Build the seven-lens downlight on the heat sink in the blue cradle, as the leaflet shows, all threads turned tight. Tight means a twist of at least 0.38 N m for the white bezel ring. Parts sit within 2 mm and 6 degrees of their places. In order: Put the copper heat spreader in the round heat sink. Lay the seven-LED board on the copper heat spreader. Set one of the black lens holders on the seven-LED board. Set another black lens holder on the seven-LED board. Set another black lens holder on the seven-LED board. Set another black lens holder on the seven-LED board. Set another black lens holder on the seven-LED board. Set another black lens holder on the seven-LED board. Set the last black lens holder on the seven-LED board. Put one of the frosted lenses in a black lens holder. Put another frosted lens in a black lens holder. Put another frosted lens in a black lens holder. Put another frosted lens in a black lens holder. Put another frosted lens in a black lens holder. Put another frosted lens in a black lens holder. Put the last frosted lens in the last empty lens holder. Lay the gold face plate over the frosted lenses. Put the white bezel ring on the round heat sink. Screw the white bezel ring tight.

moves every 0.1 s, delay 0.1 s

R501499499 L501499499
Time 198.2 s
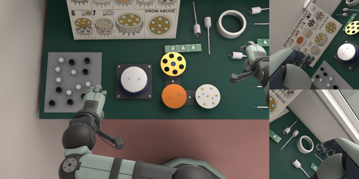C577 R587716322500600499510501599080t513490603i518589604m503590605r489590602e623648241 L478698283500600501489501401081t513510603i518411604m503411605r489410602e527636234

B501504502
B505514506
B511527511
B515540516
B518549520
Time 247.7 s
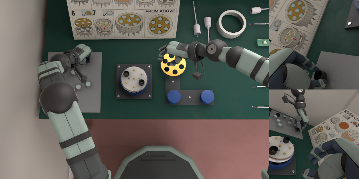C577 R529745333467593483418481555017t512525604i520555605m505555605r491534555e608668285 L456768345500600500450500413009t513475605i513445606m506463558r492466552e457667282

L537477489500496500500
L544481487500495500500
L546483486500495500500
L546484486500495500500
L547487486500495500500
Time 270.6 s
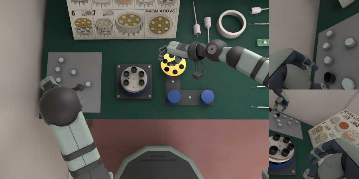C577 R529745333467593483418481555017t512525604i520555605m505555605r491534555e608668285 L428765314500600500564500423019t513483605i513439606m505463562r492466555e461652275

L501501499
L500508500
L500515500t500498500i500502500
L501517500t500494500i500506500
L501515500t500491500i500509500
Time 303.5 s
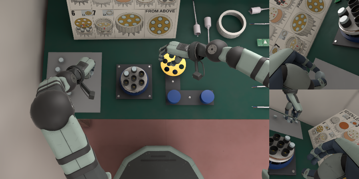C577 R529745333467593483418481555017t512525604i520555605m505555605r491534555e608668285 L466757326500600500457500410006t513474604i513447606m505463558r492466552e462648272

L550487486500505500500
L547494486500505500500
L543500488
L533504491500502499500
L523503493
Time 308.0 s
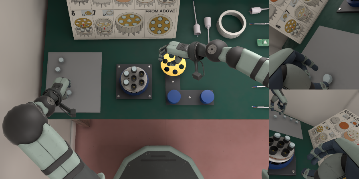C577 R529745333467593483418481555017t512525604i520555605m505555605r491534555e608668285 L438764312500600500482500402017t513482605i513440605m505464562r492467555e443654266

L500507499
L500514500t500498500
L499516500t500494500i500504500
L499515500t500491500i500507500
L500509499t499495500i500510501
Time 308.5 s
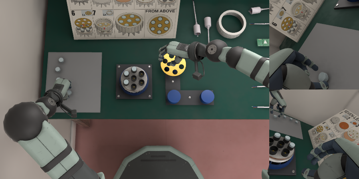C577 R529745333467593483418481555017t512525604i520555605m505555605r491534555e608668285 L438770312500600500482500402013t513478605i513442605m505464562r492467555e441659268

L501502499t500496500i500505500
Lt500499500i500501500
Lt501495498i501504498m500500499r500499499
Lm500500497r500499498
L501498499t500494499i500505499r500500498
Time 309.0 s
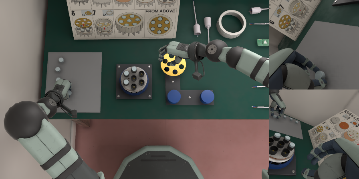C577 R529745333467593483418481555017t512525604i520555605m505555605r491534555e608668285 L438772312500600500482500402007t513474604i513446605m505464562r492466554e441660269

L501490499i500505499m500500497r500500498
L504480500r500500498
L517476502500503501500m500500498
L531476504500506501500
L543479507500508500500
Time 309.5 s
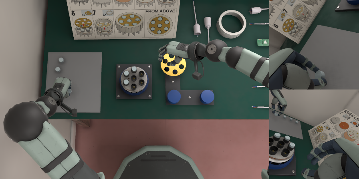C577 R529745333467593483418481555017t512525604i520555605m505555605r491534555e608668285 L442765313500600500479500402006t513474605i513446606m505463558r492466551e447652267

L548483508500508499500
L551485508500509500500
L551485508500509500500
L551484508500509500500
L551485508500509499500
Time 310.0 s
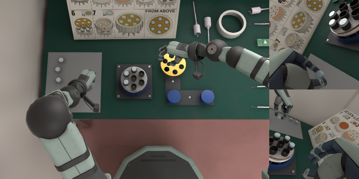C577 R529745333467593483418481555017t512525604i520555605m505555605r491534555e608668285 L467756317500600500465500406006t513474605i513446606m505463558r492466551e463644269

L551491508500509500500
L551496509501508500500
L549501508501506500500
L543503507500504499500
L533503505500503499500
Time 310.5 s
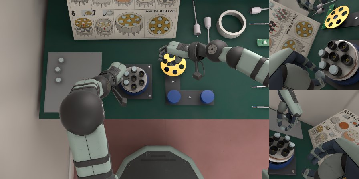C577 R529745333467593483418481555017t512525604i520555605m505555605r491534555e608668285 L494754322500600500452500412006t513474605i513446606m505463558r492466551e479644272

L522501503501503500500
L511500500
hold
L500500499
hold
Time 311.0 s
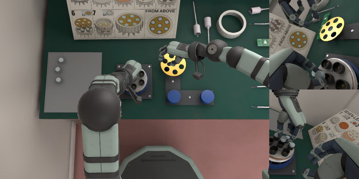C577 R529745333467593483418481555017t512525604i520555605m505555605r491534555e608667285 L502755323500600500449500414006t513474605i513446606m505463558r492466551e483645273

hold
L499504499
L499508498
L500509498
L500506499t500496499i501504499
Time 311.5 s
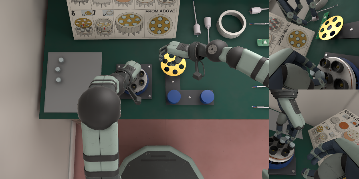C577 R529745333467593483418481555017t512525604i520555605m505555605r491534555e608668285 L501757323500600500449500414006t513474605i513446606m505463558r492466551e483647274

L500505499t500499500i500501500
L500503499t500501500i500499500
L500501499500499500500
Lt500501500i500499500
Lt500501500i500499500
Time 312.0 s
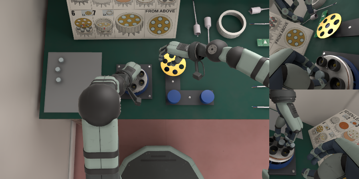C577 R529745333467593483418481555017t512525604i520555605m505555605r491534555e608667285 L502759323500600500450500413008t513475605i513445606m505463557r492466551e483648275

Lt500503500i500497500
Lt500507500i500495500m500500502r500500501
L500498499t500505500i500497500r500500503
L500490499t500502500m500501503
L497482499500499500500i500501500m500500502r500500503
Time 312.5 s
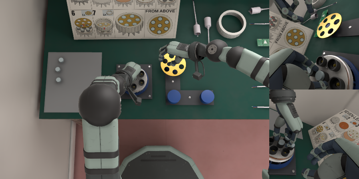C577 R529745333467593483418481555017t512525604i520555605m505555605r491534555e608668285 L502759323500600500450500413016t512481605i513441606m505464559r492466553e483647275

L485481499500495500500t500501500i500499500m500500502
L471486500500489500500
L458493500500484500500m500499502
L450500501500481500500
L448505500500479500500m500500501
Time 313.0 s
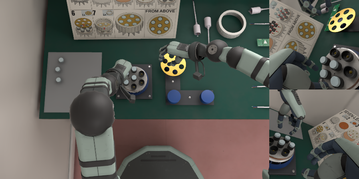C577 R529745333467593483418481555017t512525604i520555605m505555605r491534555e608668285 L488752323500600500466500406017t512482605i513440606m505463562r492466555e476642270

L448508500500476500500
L449509500500475500500
L449510500500474501500
L449511500500474501500
L450511501500474501500
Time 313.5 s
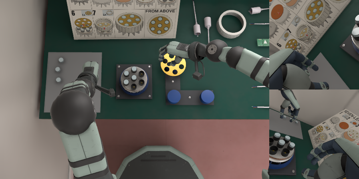C577 R529745333467593483418481555017t512525604i520555605m505555605r491534555e608668285 L461757324500600500510500400017t512482605i513440606m505464563r492466555e468646272

L449512500500474500500
L450511500500474500500
L453510500500476501500
L459508500500479501500
L469506500500484501500
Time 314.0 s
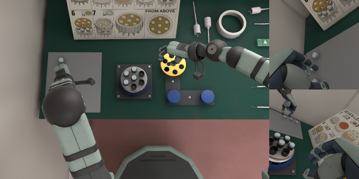C577 R529745333467593483418481555017t512525604i520555605m505555605r491534555e608668285 L435763325500600500553500415017t512482605i513440606m505464563r492466555e462653276

L479504499500489501500
L490501499500494501500
L497499499
hold
hold
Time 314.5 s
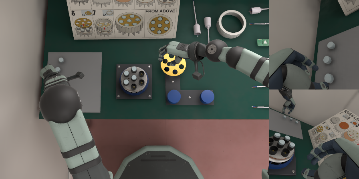C577 R529745333467593483418481555017t512525604i520555605m505555605r491534555e608667285 L427765325500600500564500423017t512482605i513440606m505464563r492466555e461655277

hold
L501507499
L501514499t501496500i500503500
L501517499t500493500i500507500
L501514500
L500508499t500494499i500507499
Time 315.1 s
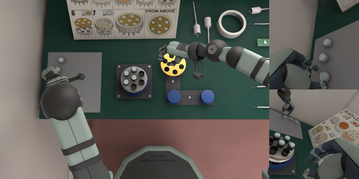C577 R529745333467593483418481555017t512525604i520555605m505555605r491534555e608668285 L427770325500600500564500423011t513477605i513444606m505464563r492466555e460660280

Lt500494499i500506499
Lm500500499
L501499499t500495499i501505499m500500498r500500498
Lm500500497
L501498499m500500497r500500497
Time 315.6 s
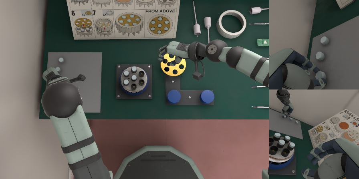C577 R529745333467593483418481555017t512525604i520555605m505555605r491534555e608667285 L427772325500600500564500423007t512474605i513447606m506464561r492466554e460661280

L501489499
L504480499500502500500
L519476500500509500500m500500498r500499499
L536478501500517500500
L548482501501523500500e518482493
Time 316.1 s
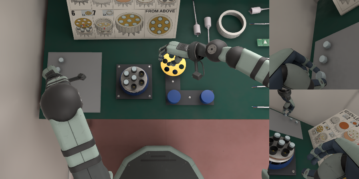C577 R529745333467593483418481555017t512525604i520555605m505555605r491534555e608667285 L432764325500600500557500418007t512474605i513447606m506463558r492465552e463653276

L553485501500526499500e518485494
L555487501500527499500
L555487501500528499500
L555487501500528500500
L555487501500527500500
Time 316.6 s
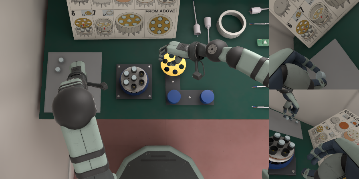C577 R529745333467593483418481555017t512525604i520555605m505555605r491534555e608668285 L460757326500600500513500401007t512474605i513447606m506463557r492465551e472645273

L555488501500526499500
L556490500500525499500
L555495501500522500500
L555500501500519500500
L553503501500517499500
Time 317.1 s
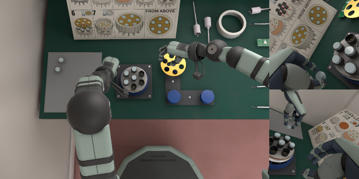C577 R529745333467593483418481555017t512525604i520555605m505555605r491534555e608668285 L489753327499600500469500405007t512474605i513447606m506463557r492465551e482644272

L547503500500514499500
L536503500500511500500
L525502500500507500500
L512500499501504499500
L504499499
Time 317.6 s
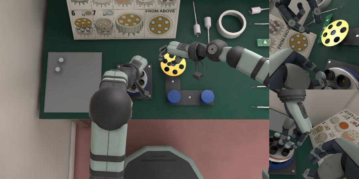C577 R529745333467593483418481555017t512525604i520555605m505555605r491534555e608667285 L509755327500600500450499413007t512474605i513447606m506463557r492465551e489646274

hold
hold
L500503499
L500507499
L500508500
